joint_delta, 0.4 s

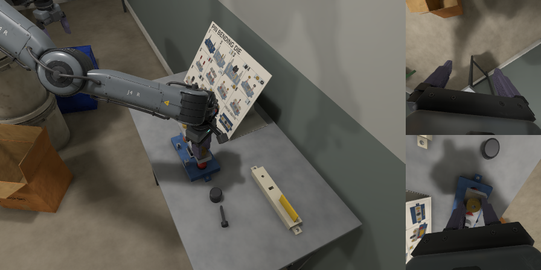R joints 31 38 2 37 -66 -56 -74, 479 -565 117, 0 0 -100, -92 -39 0, 38. L joints -37 -2 -2 138 -11 -101 -46, 220 220 213, 0 0 -100, 84 54 0, 94. Torso joints 669. Base. Camera 215 -1030 818, 32 56 -76, 86 -51 -1

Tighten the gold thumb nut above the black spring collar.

R534536365485474601089500 L500500500502500497499500 T499 B500500500
